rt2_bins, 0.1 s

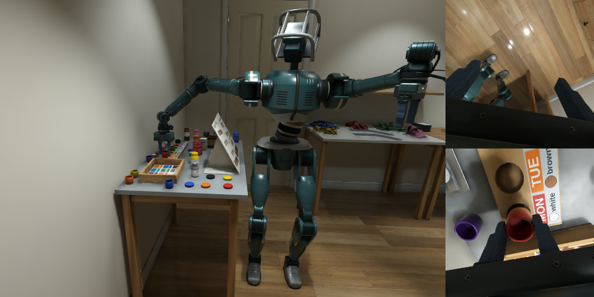R 3 -698 844, 1 0 -100, -3 100 0, 38. L 533 269 1161, 0 1 -100, 71 -71 0, 110. Base. Camera 1358 -257 1299, -95 -7 -29, -8 100 2

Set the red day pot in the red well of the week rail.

0 128 128 128 128 128 128 175 128 128 128 128 128 128 0 128 128 128
